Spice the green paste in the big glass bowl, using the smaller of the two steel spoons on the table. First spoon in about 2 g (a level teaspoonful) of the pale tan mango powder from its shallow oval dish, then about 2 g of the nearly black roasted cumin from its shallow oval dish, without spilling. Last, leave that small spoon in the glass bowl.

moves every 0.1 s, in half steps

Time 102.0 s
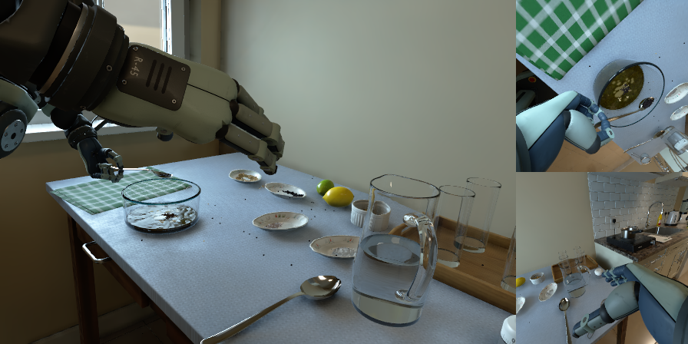C516 R490515331520561577597500475081t513490603i518589604m503590605r489590602e401490257 L424564461584511447510401495000t515468590i516458591m505462552r491464547e403478464

L485504491508506535500
L497500497508508535500
L504496502509510536500
L509494505509510536500
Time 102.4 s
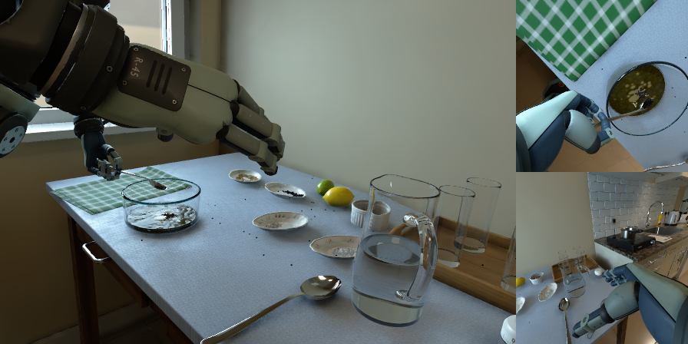C516 R490515331520561577597500475081t513490603i518589604m503590605r489590602e401490257 L423565461574536444535407487000t515468590i516458591m505462552r491464547e415474450

L514492504508510535500e558504429
L517490504507512533500
L519490505508514532500
L519492505510514531500
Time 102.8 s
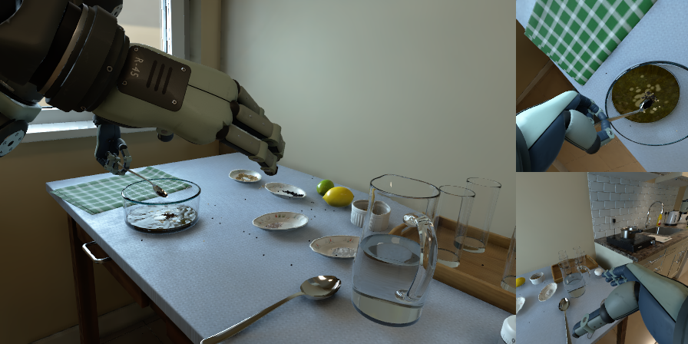C516 R490515331520561577597500475081t513490603i518589604m503590605r489590602e401490257 L427564462559555441553418478000t515468590i516458591m505462552r491464547e426475435

L518494506510516531500
L518494506510518528500
L517494504512522524500
L515494506514526520500
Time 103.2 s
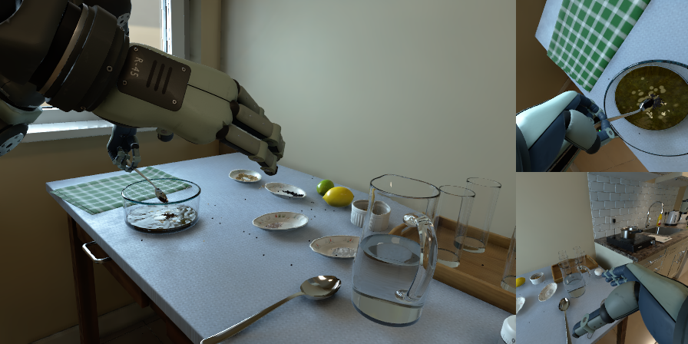C516 R490515331520561577597500475081t513490603i518589604m503590605r489590602e401490257 L430563463538570440565433464000t515468590i516458591m505462552r491464547e432479425

L514494507514528517500
L512494505514530517500
L512494505514530517500e528530456
L511494504513530515500e526532456
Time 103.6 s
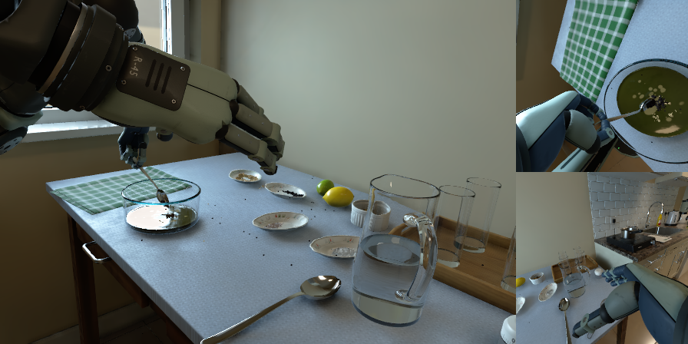C516 R490515331520561577597500475081t513490603i518589604m503590605r489590602e401490257 L433562464512581443562449441000t515468590i516458591m505462552r491464547e438484416

L513494503514530514500
L513496503516532513500
L510496502515532511500
L507496502514532507500
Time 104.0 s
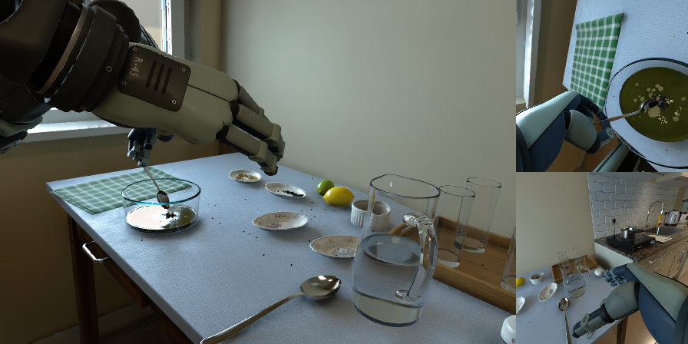C516 R490515331520561577597500475081t513490603i518589604m503590605r489590602e401490257 L435562465494586450552460425000t515468590i516458591m505462552r491464547e441491405

L505498503514532504500
L504498502513530503500
L503498500510524502500
L501498502507520502500
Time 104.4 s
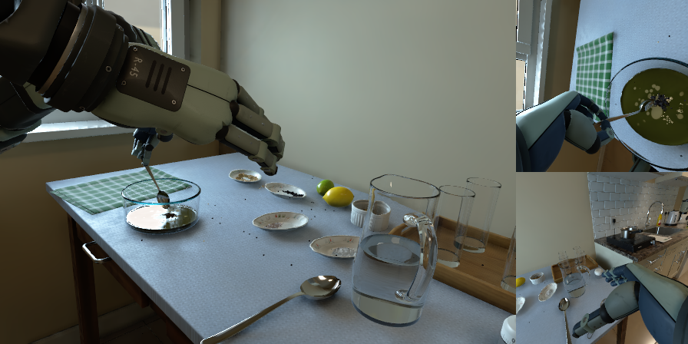C516 R490515331520561577597500476081t513490603i518589604m503590605r489590602e401490257 L436561465481590462534469411000t515468590i516458591m505462552r491464547e442496396

L500498503506514501500
L498500501503508500500
hold
hold
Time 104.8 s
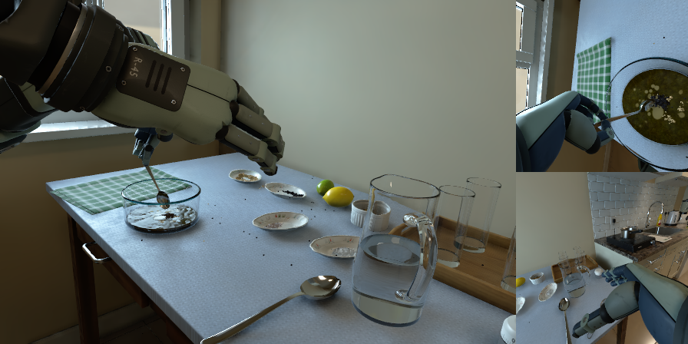C516 R490515331520561577597500476081t513490603i518589604m503590605r489590602e401490257 L436561466478591464529471409000t515468590i516458591m505462552r491464547e442497394

hold
hold
hold
L498500504
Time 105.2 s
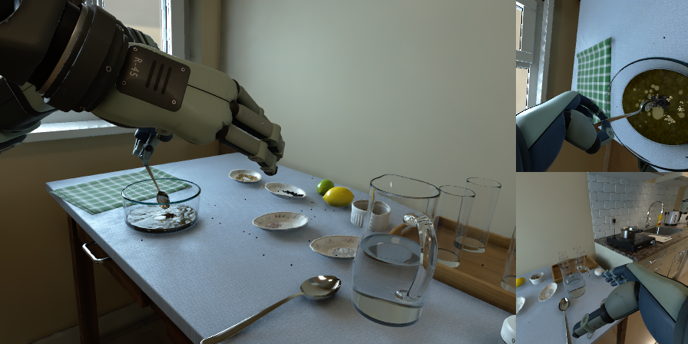C516 R490515331520561577597500476081t513490603i518589604m503590605r489590602e401490257 L436561466478591464529471409000t515468590i516458591m505462552r491464547e442497394

hold
L498500501
hold
hold
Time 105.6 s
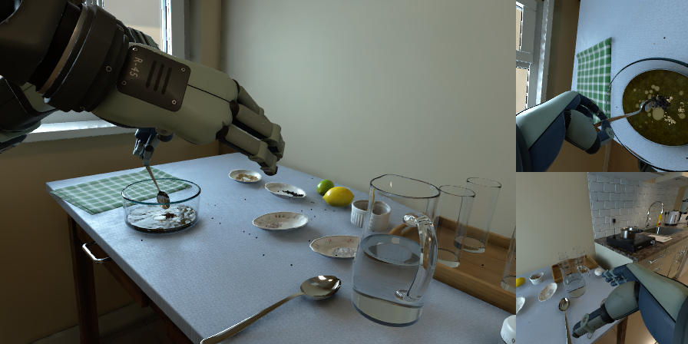C516 R490515331520561577597500476081t513490603i518589604m503590605r489590602e401490257 L436562466479591464529471409000t515468590i516458591m505462552r491464547e442497394

L493500504499502496500
L485502507496502493500e505500512
L476504515493504488500
L470508520487508485500
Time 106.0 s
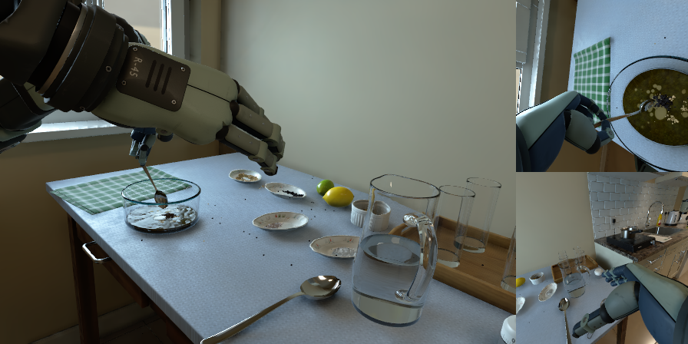C516 R490515331520561577597500476081t513490603i518589604m503590605r489590602e401490257 L434562467482591462526467409000t515468590i516458591m505462552r491464547e443497397

L462510523485510479500
L456512526482510476500
L458514527482508476500
L462516523484508477500
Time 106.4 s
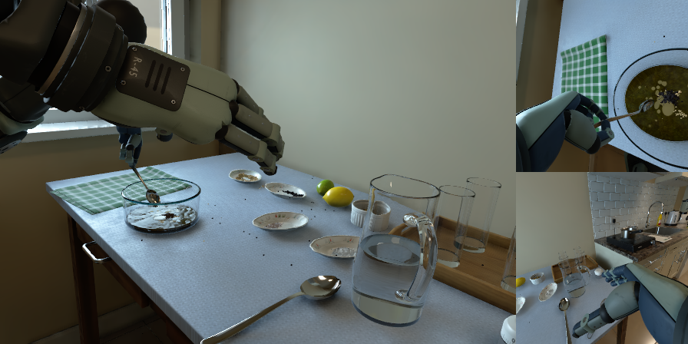C516 R490515331520561577597500476081t513490603i518589604m503590605r489590602e401490257 L426565473494587452513453413000t515468590i516458591m505462552r491464547e442490412

L471520519486508480500
L477522513491506486500
L488522507496504493500
L494518502
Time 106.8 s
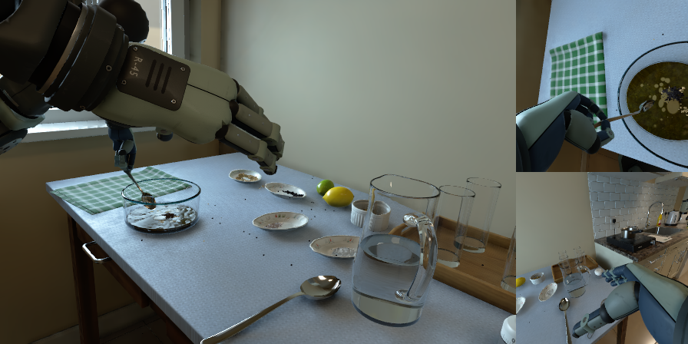C516 R490515331520561577597500476081t513490603i518589604m503590605r489590602e401490257 L422569476501584445504445416000t515468590i516458591m505462552r491464547e440487425

L497512500499500498500
L497508500
L497504500
hold
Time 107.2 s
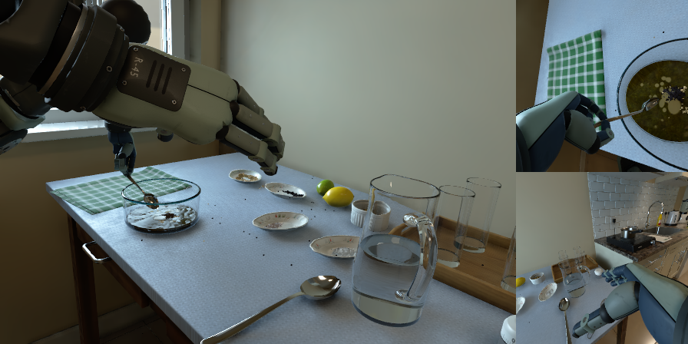C516 R490515331520561577597500476081t513490603i518589604m503590605r489590602e401490257 L422572476502583445503445417000t515468590i516458591m505462552r491464547e440488427

hold
Lt500492496i501508495
Lt500497499i500503499
Lt500501500i500499500
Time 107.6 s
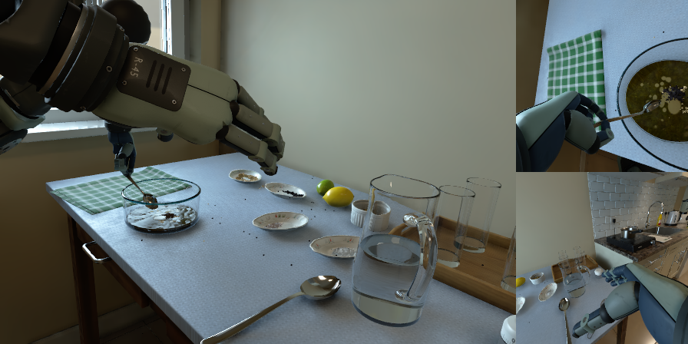C516 R490515331520561577597500476081t513490603i518589604m503590605r489590602e401490257 L422572476502583445503445417000t515468591i516457592m505462552r491464547e440488427

hold
Lt500501500i500499500
Lt500501500i500499500
Lt500503500i499497500
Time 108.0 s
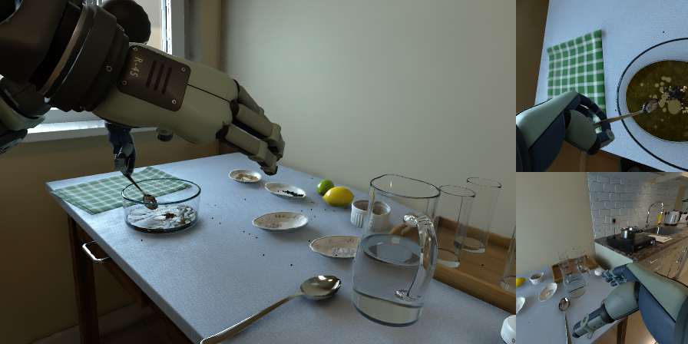C516 R490515331520561577597500476081t513490603i518589604m503590605r489590602e401490257 L422572476502583445503445417000t515470591i516456592m505462552r491464547e440488427

Lt500508499i499491499m500501503r500501502
Lt500512500i499489499m500502506r500501504
Lt499511500i498488500m500501507r500501504
Lt498510500i498489500m500500505r500501505
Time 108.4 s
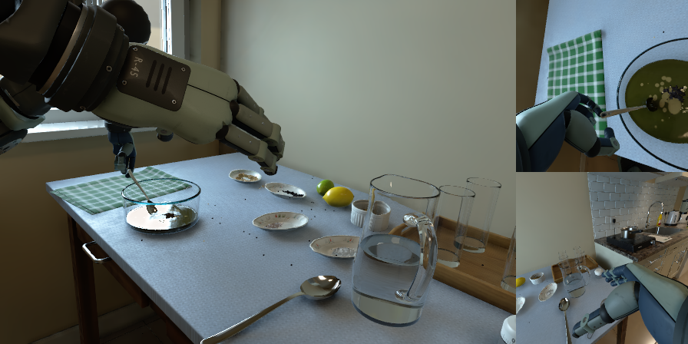C516 R490515331520561577597500476081t513490603i518589604m503590605r489590602e401490257 L422572476502583445503445417016t514482591i514443591m505464559r491465551e440488427

Lt498508500i499490500m500499504r500501504
Lt499505500i499494500r500501503
Lt500501500m500500502
Lr500500501
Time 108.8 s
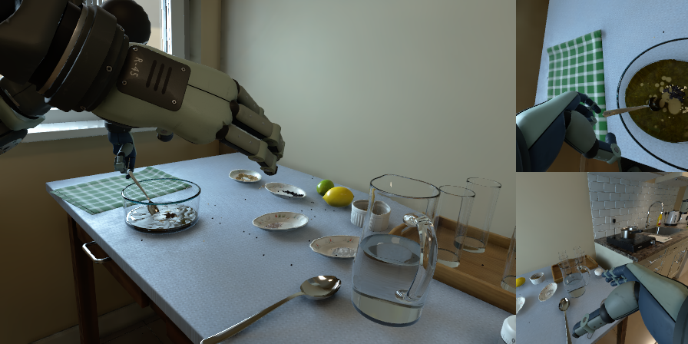C516 R490515331520561577597500476081t513490603i518589604m503590605r489590602e401490257 L422572476502583445503445417026t513488591i513435591m505463562r491466555e440488427

hold
hold
L493496504e504506502
L487490506
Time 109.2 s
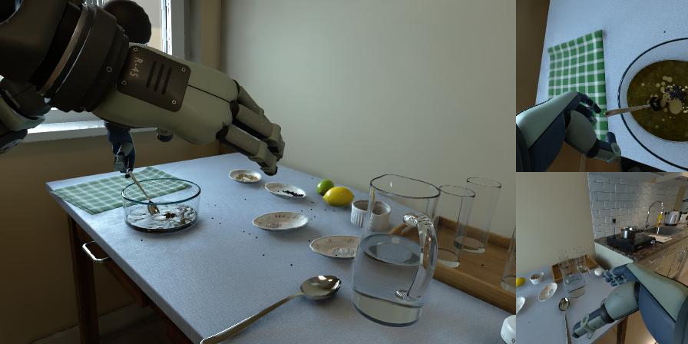C516 R490515331520561577597500476081t513490603i518589604m503590605r489590602e401490257 L421571476501583445503445417025t513487590i513435591m505464562r491466555e440488427

L479484509
L473478512
L469470513
L467462514
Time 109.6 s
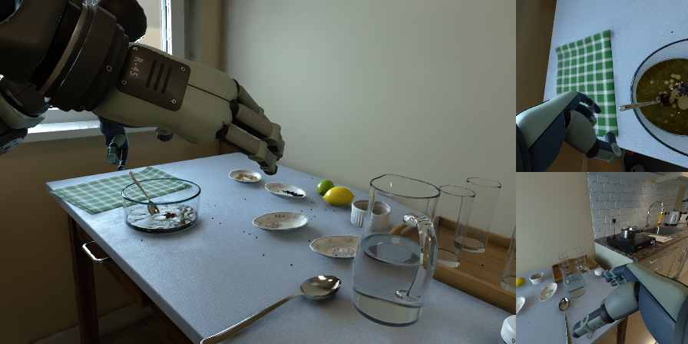C516 R490515331520561577597500476081t513490603i518589604m503590605r489590602e401490257 L415566479502583445503445417025t513487590i513435591m505464562r491466555e437485429

L467446517
L467434517
L472438513
L479454509
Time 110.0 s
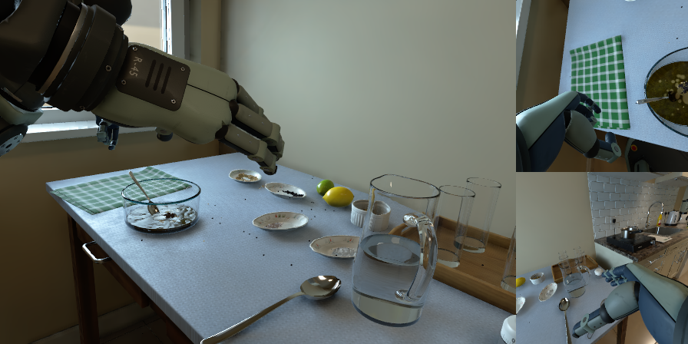C516 R490515331520561577597500476081t513490603i518589604m503590605r489590602e401490257 L409553482502583445503445417025t513487590i513435591m505464562r491466555e431479430

L488476505
L494492502
hold
hold
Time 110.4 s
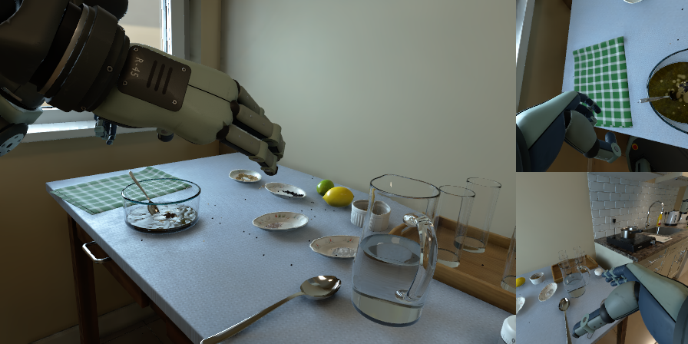C516 R490515331520561577597500476081t513490603i518589604m503590605r489590602e401490257 L408551482501583445503445417025t513487590i513435591m505464562r491466555e429477430

hold
hold
hold
hold
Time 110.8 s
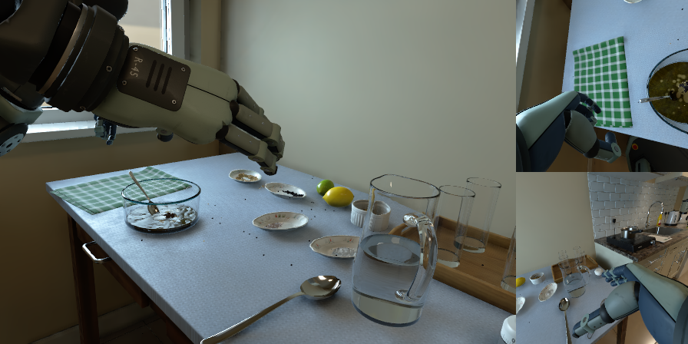C516 R490515331520561577597500476081t513490603i518589604m503590605r489590602e401490257 L408552482501583445503445417025t513487590i513435591m505464562r491466555e429477430

hold
hold
hold
hold
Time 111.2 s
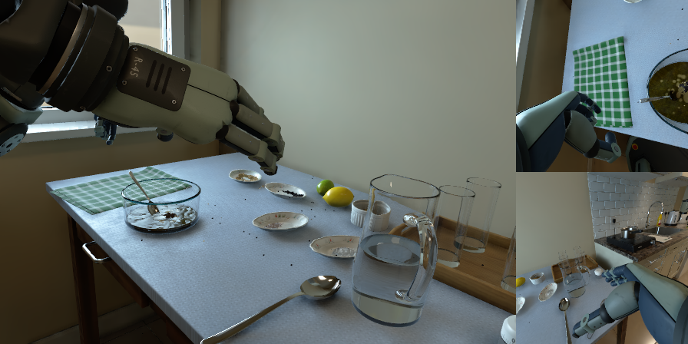C516 R490515331520561577597500476081t513490603i518589604m503590605r489590602e401490257 L408552482501583445503445417025t513487590i513435591m505464562r491466555e429477430

hold
hold
hold
hold
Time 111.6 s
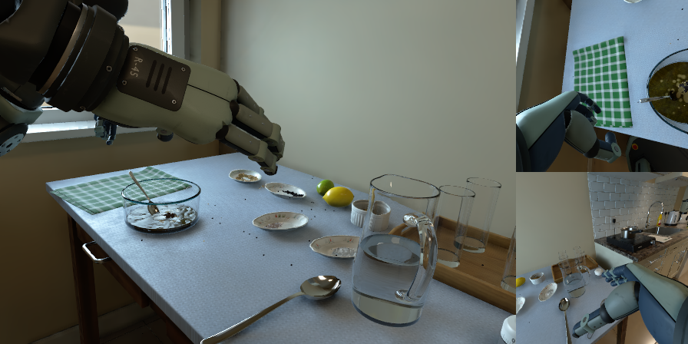C516 R490515331520561577597500476081t513490603i518589604m503590605r489590602e401490257 L408552482501583445503445417025t513487590i513435591m505464562r491466555e429477430

done
